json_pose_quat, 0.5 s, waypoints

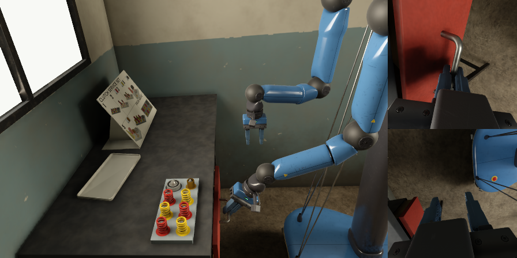R 402 -65 848, 0 0 -100, -100 -1 0, 46. L 527 216 710, 64 0 -77, -77 -1 -64, 10. Base. Camera 505 1083 1545, 12 -87 -48, -99 -8 -9
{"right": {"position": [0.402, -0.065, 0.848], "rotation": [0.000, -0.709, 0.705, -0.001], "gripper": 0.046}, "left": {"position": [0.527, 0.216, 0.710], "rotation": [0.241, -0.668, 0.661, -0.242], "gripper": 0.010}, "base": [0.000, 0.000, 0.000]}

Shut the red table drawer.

{"right": {"position": [0.403, -0.064, 0.847], "rotation": [0.001, -0.709, 0.705, 0.003]}, "left": {"position": [0.540, 0.216, 0.710], "rotation": [0.243, -0.663, 0.666, -0.240], "gripper": 0.000}}
